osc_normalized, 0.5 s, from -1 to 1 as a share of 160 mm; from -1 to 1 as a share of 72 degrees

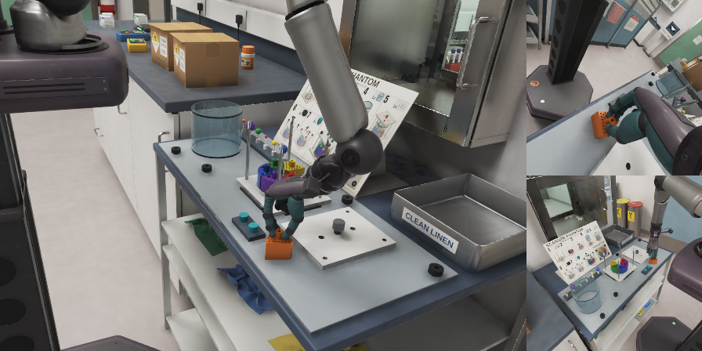R 397 -185 844, -4 5 -100, -52 85 6, 9, tips 15 32 124, 24 56 126, 7 57 125, -10 40 65, -21 39 59. Base. Camera 48 -814 1317, 39 81 -44, 91 -41 6

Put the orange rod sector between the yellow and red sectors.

[-0.002, -0.001, 0.228, -0.002, -0.001, -0.067, 1.00, 0.000, -0.002, 0.001, -0.005, -0.007, -0.001, 0.000, -0.004, 0.000, 0.001, -0.001, -0.030, 0.000, -0.001, -0.024, 0.000, 0.000, 0.000]
